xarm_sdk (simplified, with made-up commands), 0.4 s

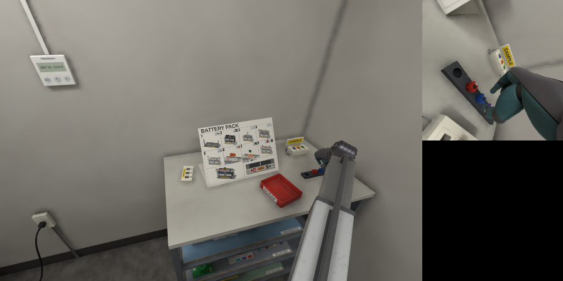R 605 -598 64, 1 -45 -89, 100 3 -1, 14, tips 17 24 122, 15 70 123, 6 36 87, -9 32 78, -19 32 71. Base. Camera 41 148 679, 82 -20 -53, -23 -97 0
arm.set_servo_cartesian([605.2, -598.3, 63.8, -179.7, 26.7, 91.7])
arm.set_gripper_position(128)
arm.move_thumb(16.9, 24.4, 122.1)
arm.move_index(15.2, 70.4, 122.8)
arm.move_middle(6.3, 36.5, 86.7)
arm.move_ring(-9.0, 31.8, 78.0)
arm.move_little(-18.6, 32.2, 70.6)
base.move(0.0, 0.0, 0.0)

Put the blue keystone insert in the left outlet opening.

arm.set_servo_cartesian([606.0, -599.5, 59.8, -179.8, 26.7, 91.7])
arm.move_thumb(14.9, 24.9, 122.0)
arm.move_index(14.5, 71.3, 123.4)
arm.move_middle(6.7, 36.8, 86.7)
arm.move_ring(-9.0, 31.6, 77.2)
arm.move_little(-18.2, 32.6, 70.0)
